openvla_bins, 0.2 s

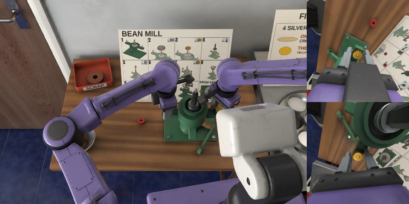R 234 29 985, 3 54 84, -61 -66 45, 39. L 42 30 991, 2 54 84, -28 -80 52, 39. Base. Camera 979, -3 -54 -84

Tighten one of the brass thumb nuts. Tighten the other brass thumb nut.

128 128 128 128 128 128 119 128 128 128 128 128 128 118 128 128 128
